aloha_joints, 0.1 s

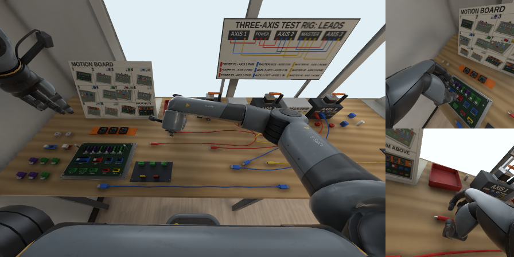R joints 68 25 -72 87 -143 79 -75, 543 101 19, 3 25 -97, 93 -35 -6, 11, tips 17 27 108, 26 66 109, 6 44 75, -13 40 66. L joints 118 121 -103 117 -95 93 -98, 422 402 284, -2 -25 -97, -41 -88 23, 20, tips 16 -28 124, 25 -65 124, 6 -65 124, -13 -41 66. Torso joints 649. Base. Camera 126 2 558, 62 0 -78, 1 -100 0
[2.062, 2.114, -1.790, 2.046, -1.658, 1.632, -1.702, 0.21, 0.016, -0.028, 0.124, 0.025, -0.065, 0.124, 0.006, -0.065, 0.124, -0.013, -0.041, 0.066, 1.191, 0.429, -1.249, 1.527, -2.505, 1.380, -1.317, 0.12, 0.017, 0.027, 0.108, 0.026, 0.066, 0.109, 0.006, 0.044, 0.075, -0.013, 0.040, 0.066, 0.649, 0.000, 0.000, 0.000]

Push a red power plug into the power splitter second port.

[2.062, 2.114, -1.790, 2.047, -1.657, 1.632, -1.702, 0.20, 0.016, -0.028, 0.124, 0.025, -0.065, 0.124, 0.006, -0.065, 0.124, -0.013, -0.041, 0.066, 1.176, 0.386, -1.275, 1.480, -2.545, 1.360, -1.284, 0.12, 0.017, 0.026, 0.108, 0.026, 0.066, 0.109, 0.006, 0.044, 0.074, -0.013, 0.040, 0.066, 0.650, 0.000, 0.000, 0.000]
